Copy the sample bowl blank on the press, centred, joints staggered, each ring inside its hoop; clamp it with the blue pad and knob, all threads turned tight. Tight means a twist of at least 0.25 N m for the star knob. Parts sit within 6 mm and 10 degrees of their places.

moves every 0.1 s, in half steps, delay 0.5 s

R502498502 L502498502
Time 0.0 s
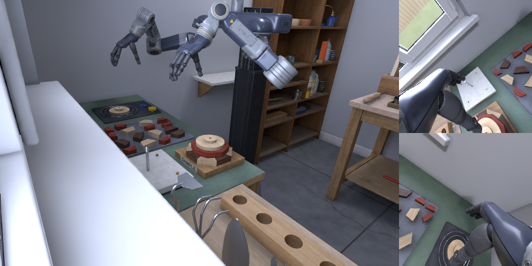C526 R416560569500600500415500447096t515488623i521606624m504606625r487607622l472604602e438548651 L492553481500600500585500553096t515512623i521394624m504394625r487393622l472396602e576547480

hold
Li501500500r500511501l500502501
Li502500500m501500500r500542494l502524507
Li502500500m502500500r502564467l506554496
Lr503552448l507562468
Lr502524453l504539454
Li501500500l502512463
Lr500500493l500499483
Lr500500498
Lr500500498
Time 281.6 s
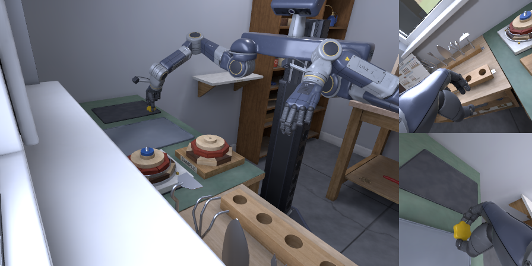C526 R445615562500600500453500588035t515521624i524572626m507571625r490542556l478541551e498538600 L572577422500600500567500574030t515476624i524431625m507430625r490460566l478461559e657553410

R513484411500444502500e483500477
R513484411498444500500e485496478
R513484411498444500500t503534488i497481494e485498478
R513484411498442500500t504538486i497479494m499482493e484500473
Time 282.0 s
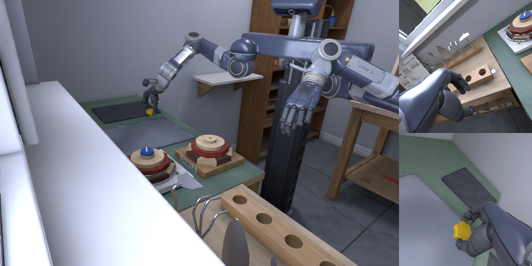C526 R447612542500600500420500560035t515521624i525571626m506571625r490543556l478541551e496539597 L572577422500600500567500574030t515476624i524431625m507430625r490460566l478461559e657553410

R513484411500442500500t504534488i497481494m500484494e483500477
R513484413500444500500t504538486i497479494m500482493e482504473
R513484411498444500500t505542483i497477493m500480492e482506471
R513484411498442500500t505544481i497476492m499479491e482506471
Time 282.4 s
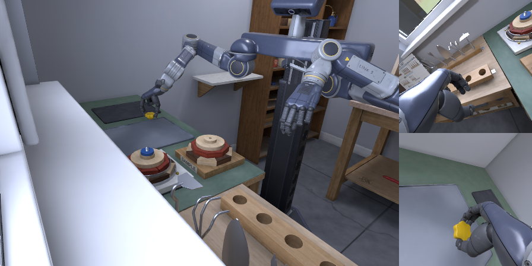C526 R450609523500600500402500521035t515521624i525571626m506571625r490543556l478541551e492539592 L572577422500600500567500574030t515476624i524431625m507430625r490460566l478461559e657553410

R513482411498442502500e481508465
R513482411498444502500
R513484413500444500500
R513484413500442500500
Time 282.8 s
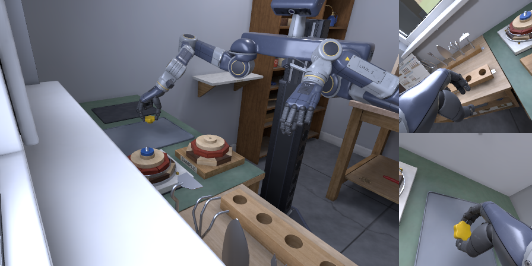C526 R453605503500600501403500477035t515521624i524571626m507571625r490543556l478541551e488539585 L572577422500600500567500574030t515476624i524431625m507430625r490460566l478461559e657553410

R513484411498442500500e478520442
R513484411498442502500
R513482411498442502500
R513484413500444500500
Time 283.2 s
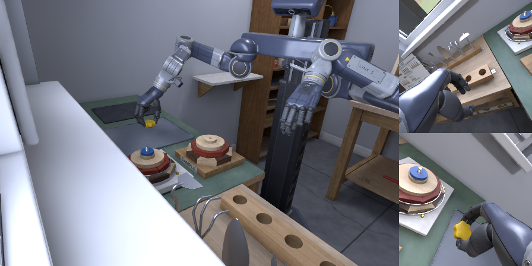C526 R455602483500600500421500438035t515521624i524571626m506571625r490543556l478541551e484542576 L572577422500600500567500574030t515476624i524431625m507430625r490460566l478461559e657553410

R511484413500444500500
R512484417500444502500
R511488425500448502500e506516408
R508498445498464502500
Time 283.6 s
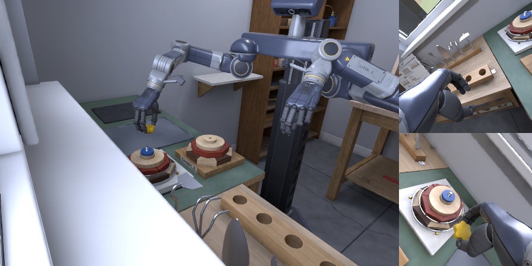C526 R458599463500600500455500411035t515521624i524571626m506571625r490543556l478541551e479547562 L572577422500600500567500574030t515476624i524431625m507430625r490460566l478461559e657553410

R507506469498478502500
R503506490
Rt505540484i497477493m499480493
R500498502t504533489i498481495m499484495l500501499
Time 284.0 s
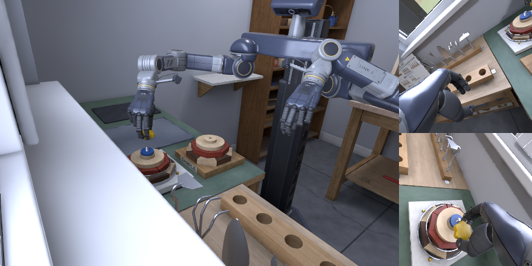C526 R461596444500600501496501400035t515521624i524571626m506571625r490543556l478541551e479553542 L572577422500600500567500574030t515476624i524431625m507430625r490460566l478461559e657553410

Rt503531490i498482495m500485495
hold
R500500502
R499502506
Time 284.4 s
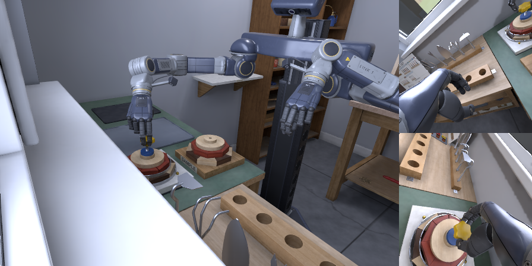C526 R462597437500600500510500401035t515521624i524571626m506571625r490543556l478541551e479555537 L572577422500600500567500574030t515476624i524431625m507430625r490460566l478461559e657553410

R499502508
R497504506
R497506504
R500510502
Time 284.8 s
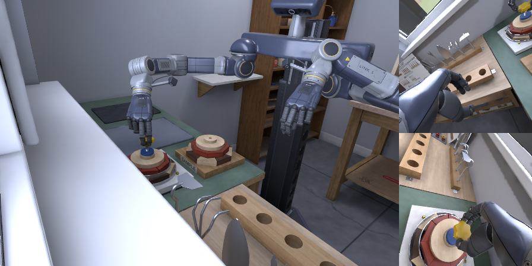C526 R461597437500600500510500400035t515521624i525571626m507571625r490543555l478542550e479555537 L572577422500600500567500574030t515476624i524431625m507430625r490460566l478461559e657553410

R502514502
R502514502500504500500
R502508502500532500500
R502502502500564500500e497462522
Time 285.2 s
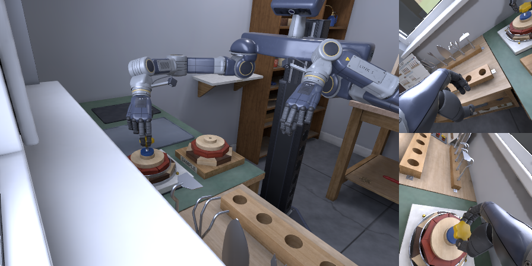C526 R461598438500600500510500400035t515521624i525571626m507571625r490543555l478542550e479556537 L572577422500600500567500574030t515476624i524431625m507430625r490460566l478461559e657553410

R502498502500578500500
R502498502500580500500t504535488i497481494m499484494l500500501
R502500500500582500500t505540484i496478493m499481492e507466479
R502500500500588500500t505537487i497480494m499483493e508496459
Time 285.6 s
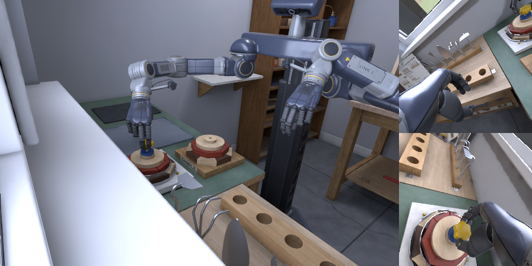C526 R461601438500600500505500400035t515521624i525571626m507571625r490543555l478542550e479556539 L572577422500600500567500574030t515476624i524431625m507430625r490460566l478461559e657553410

R502500500500598500500t504529491i498485496m499487495
R500498500500604500500t502512498i499494499m500494499
R500498500500602500500t500499500i500501500m500501500
R502498500500570500500t500499500i500502500m500502500
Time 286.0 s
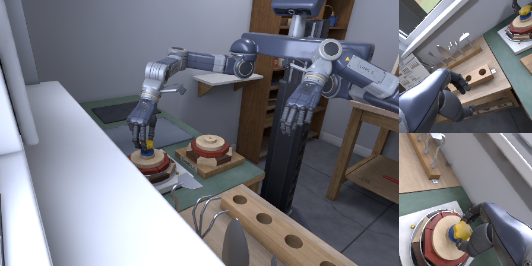C526 R461601438500600500451500413035t514521624i525571626m507571625r490543555l478542550e480546539 L572577422500600500567500574030t515476624i524431625m507430625r490460566l478461559e657553410

R502498500500530500500t501499500i500504500m500504500
Rt501498500i500505500m500504500
R501500504t501494500i500507500m500507500r500498504l501498502
Rt501495500m500505500l500499503
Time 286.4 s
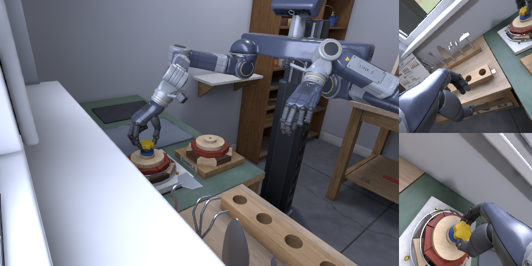C526 R461601438500600500405500468037t514519624i524571626m507571625r490543555l478542551e484545524 L572577422500600500567500574030t515476624i524431625m507430625r490460566l478461559e657553410

Rt501498500i499503500r500498507l500499504
R498498498l500499502
R487498480500496500500t500502500l501498504
R475498466500492500500r500500502
